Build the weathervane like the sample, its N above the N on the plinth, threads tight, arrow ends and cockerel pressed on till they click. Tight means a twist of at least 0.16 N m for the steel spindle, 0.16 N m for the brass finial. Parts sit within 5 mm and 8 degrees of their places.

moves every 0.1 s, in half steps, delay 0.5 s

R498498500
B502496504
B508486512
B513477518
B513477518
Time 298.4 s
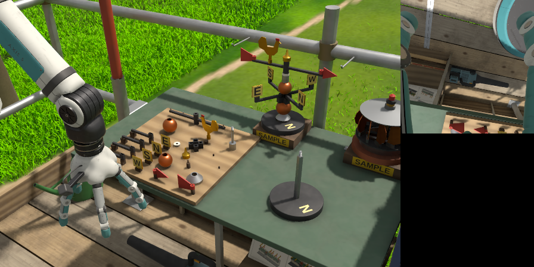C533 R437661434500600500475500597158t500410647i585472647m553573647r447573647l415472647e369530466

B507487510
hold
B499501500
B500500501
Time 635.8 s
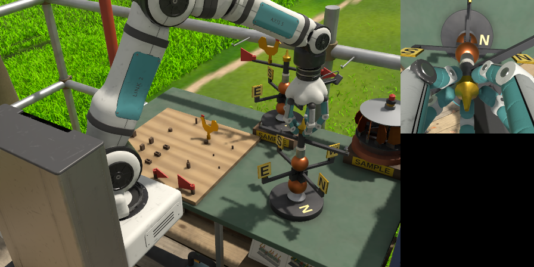C533 R561657497500600500468500405033t500474647i523493647m514519647r486519647l477493646e478553452

R500498498500396500500
R498500498500394500500
R498500498500394500500
R498500498500394500500
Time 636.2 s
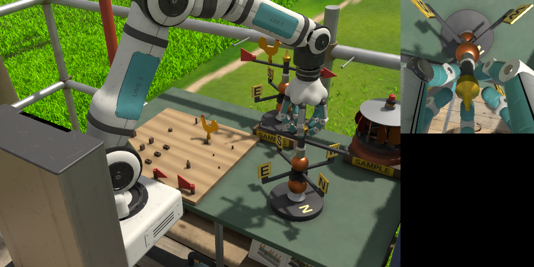C533 R561657497500600500536500407037t500473647i525492647m515521647r485521647l475492646e478553452

R500500498500394500500
R500498498500394500500
R500498498500394500500
R498500498500394500500
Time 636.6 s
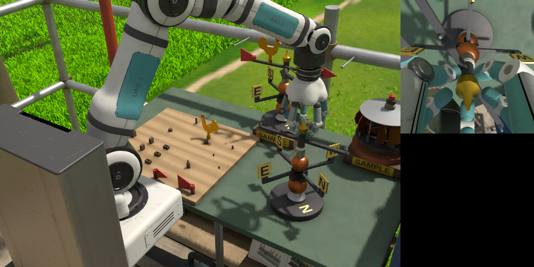C533 R561657497500600500595500469036t500474647i525492647m516521647r485521647l475492646e478553452

R498500498500396500500
R498500498500396500500
R500498498500394500500
R500498498500394500500
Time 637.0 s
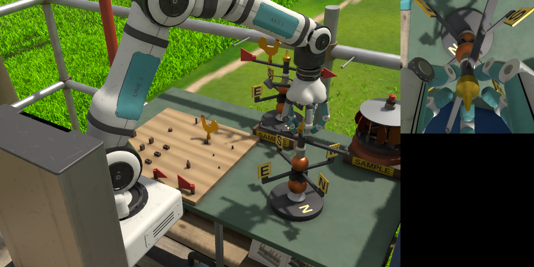C533 R561657497500600500593500538036t500474647i525492647m516521647r485521647l475492646e478553452

R499500496502394500500
R497500496502394500500
R498498498500394498500
R498498498500394498500
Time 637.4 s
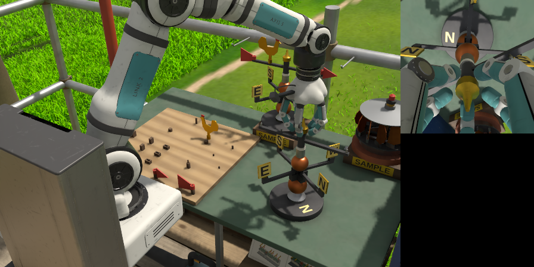C533 R561657498500600500529500596036t500474647i525492647m516521647r485521647l475492646e478553452

R498500498500394500500
R500500498500396500500
R500500498500396500500
R500498498500394500500
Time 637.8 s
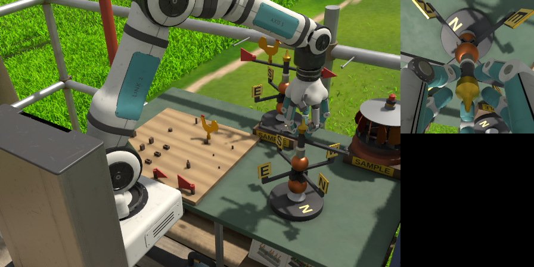C533 R561657497500600500452500588036t500474647i525492647m516521647r485521647l475492646e478553452

R498498498500408500500
R498500498500430500500
R498500498500458500500
hold
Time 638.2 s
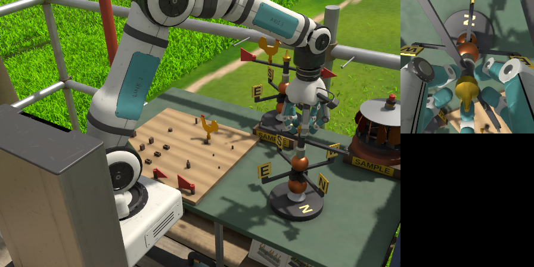C533 R561657497500600500404500527036t500474647i525492647m516521647r485521647l475492646e478553452

hold
Rt500501500i499500500m499499500r501498500
Rt500505500i496501500m497496500r503495500l503501501
Rt500506500i495501500m496495500l504501501
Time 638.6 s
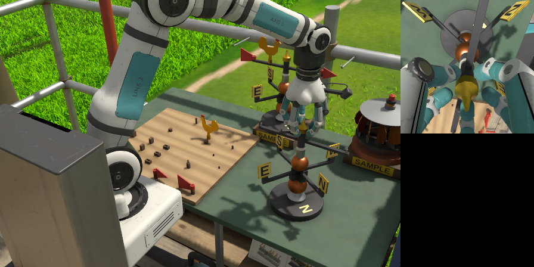C533 R561657497500600500403500474036t500474647i525492647m516521647r485521647l475492646e478553452

Rt500506500i495501500m496495499r504495499l505501500
Ri495502500m496495500r504495500l506502500
Rt500500499i495502500m496495499r501499499l506502499
Ri497501500m499499499l506502500
Rt500505498i496501498m497496497r504495497l504501498
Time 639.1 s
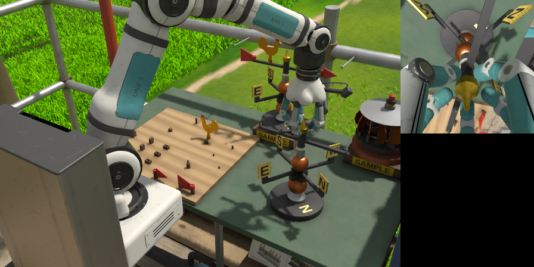C533 R561657498500600500404500473033t500476647i524492647m515520647r486520647l475492647e478553452

Rt500509497i492503495m494492495r507491495l508503495
Rt500510496i490503494m493490494r507490495l510503494
hold
R499500496500516500500t500508496
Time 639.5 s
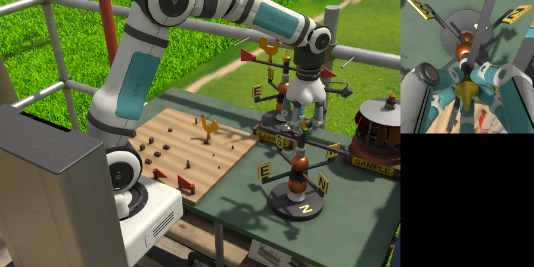C533 R561657497500600500404500474025t500479647i519494648m511516648r488517648l480494648e478553452

R499498496500540500500
R500498498500566500500
R500500498500590500500
R498500498500602500500
R498498498500606498500
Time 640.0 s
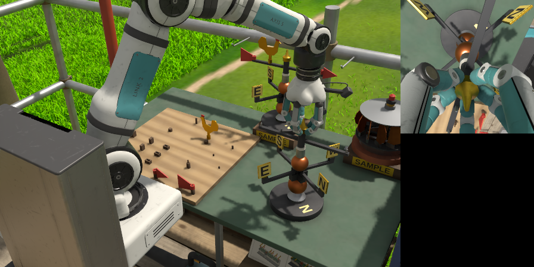C533 R561657498500600500403500475023t500480647i518494647m511515647r488516647l481494647e478553452

R499498496500606500500
R499500496500606500500m492492495l510502495
R500500498500606500500
R500498498500606500500
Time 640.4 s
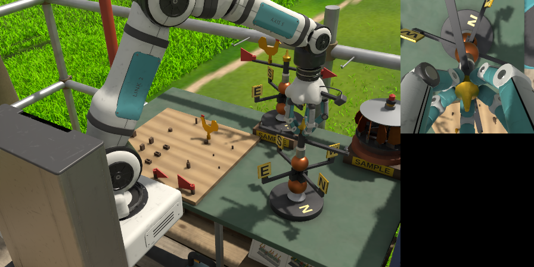C533 R561657498500600500408500539023t500480647i518494646m512515647r489516647l481494647e478553452

R499500496500606500500
R499500496500606500500
R499498496500604500500
R499500496500604500500
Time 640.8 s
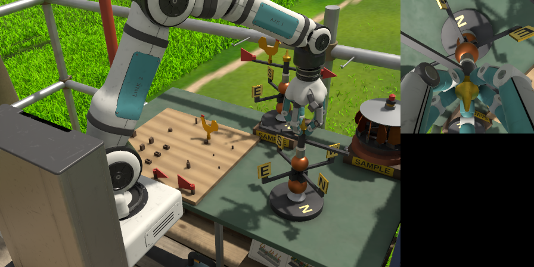C533 R561657498500600500463500593023t500480647i518494646m512515647r489516647l481494647e478553452

R499500496500606500500
R499498496500606500500
R499500496500606500500i491504495l510501495
R497500496500606500500
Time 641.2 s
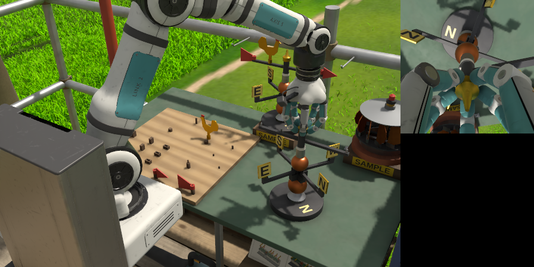C533 R561657498500600500540500592023t500481647i518494647m512515647r489516647l481494647e478553452

R497498496500606500500
R499500496500606500500
R500500498500606500500
R497498496500606500500
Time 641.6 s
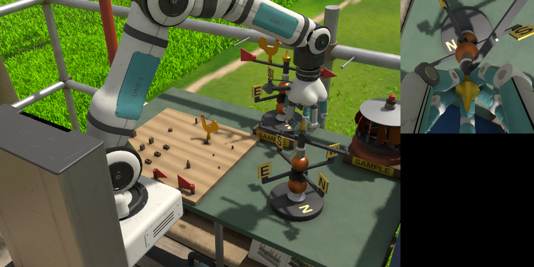C533 R561657498500600500593500536023t500480647i518494647m512515647r489516647l482494647e478553452

R497500496502606500500
R500500498502606500500
R500498498500606500500
R498500498500604500500
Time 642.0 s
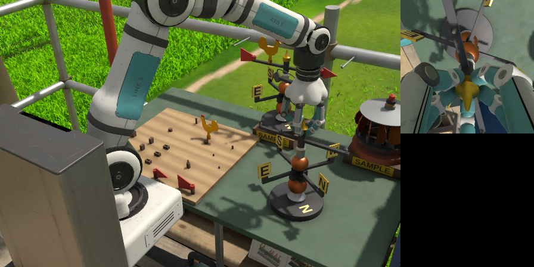C533 R561657498500600500591500458023t500480647i519494647m512515647r489516647l482494647e478553452

R497500496500604500500
R499498496500606500500t500508497i490503495m492491494r507492495l509503495
R500500498500606500500
R498500498502596500500
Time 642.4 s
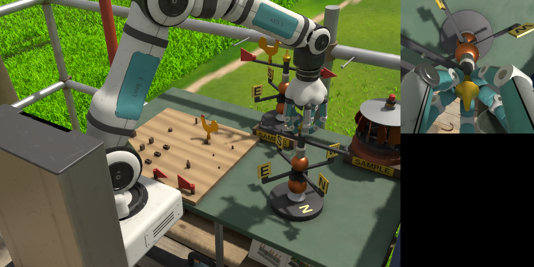C533 R561657497500600500543500410023t500480647i519494647m511515647r489516647l482493647e478553452

R498498498502578500500
R500500498500552500500
R500500498500524500500
hold
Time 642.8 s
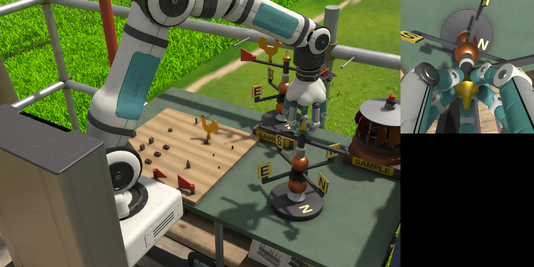C533 R561657497500600500457500410023t500480647i518494646m511515647r489516647l481494647e478553452

hold
R500498498500496500500t500506497i492503496m493493495r505493496l508502496
R500498498500492500500t500502499i497501499m497497499r502497499l503501499
R498500498500490500500t500499500i500499500m501500500r500501500l499500500
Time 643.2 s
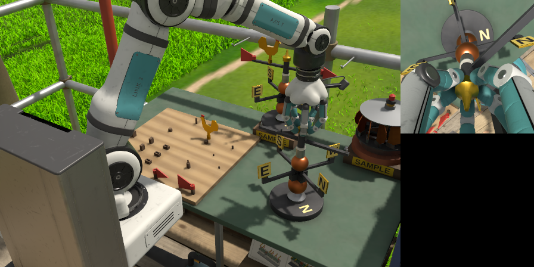C533 R561657498500600500424500435023t500480647i518494646m511515647r489516647l481494647e478553452

R498500498500488500500i501499500m501500500
R500500498500478500500t500499500m501500500r500501500
R500500498500464500500i501500500m501501500l499500500
R497500496500434500500t500497499i502499499m502502499r499502499l497499499
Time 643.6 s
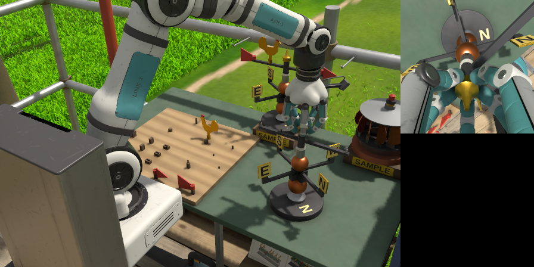C533 R561657497500600500426500433023t500480647i518494647m511515647r488516647l481494647e478553452

R497500496500408500500t500494499i505498499m504506499r496505499l494498499
R500498498500396500500t500496500i505498500m503504500r497504500
R500498498500392500500t500498500i503499501m502503500r498503500l497499501
R498500498500392500500l500500501
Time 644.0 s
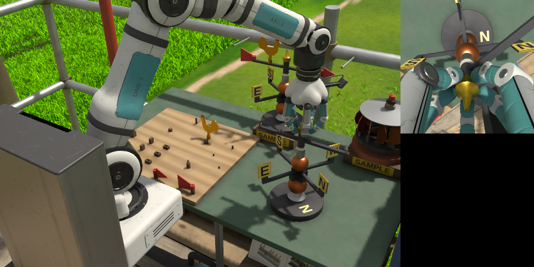C533 R561657498500600500439500421027t500478648i520493647m512517648r488517648l480493647e478553452

R498500498500394500500
R498498498502394500500
R500498498502392500500
R500500498500392500500
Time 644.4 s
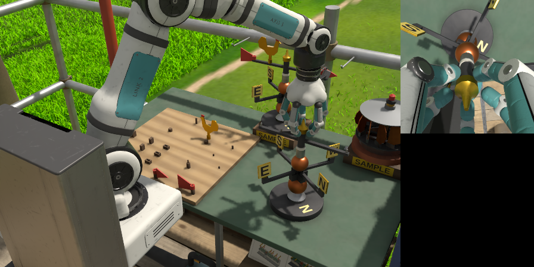C533 R561657497500600500498500400036t500474647i524492646m515521647r485521647l475492646e478553452

R500500498500394500500r500499500
R498500498500394500500
R498498498500394500500
R500498498500392500500
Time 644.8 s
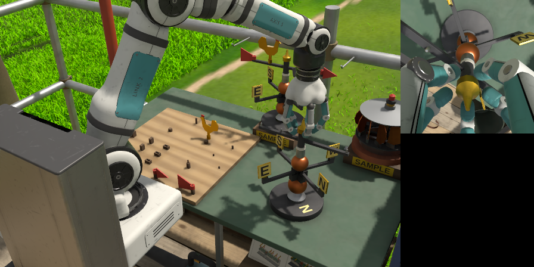C533 R561657497500600500571500429037t500474647i525492647m516521647r485522647l475492647e478553452

R500500498500392500500
R499500496500394500500
R498500498500394500500
R498498498500394500500
